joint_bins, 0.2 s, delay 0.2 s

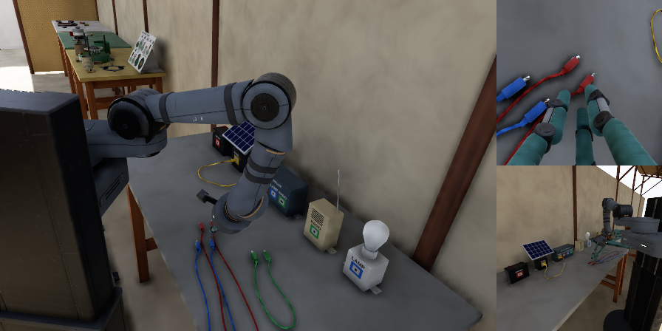R joints 76 24 67 128 59 39 -121, 224 -308 41, 58 31 -76, 67 34 66, 24. Torso joints 862. Base. Camera -560 -427 690, 87 4 -48, 9 -99 7

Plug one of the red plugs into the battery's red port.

108 149 136 133 157 126 104 49 128 128 128 128
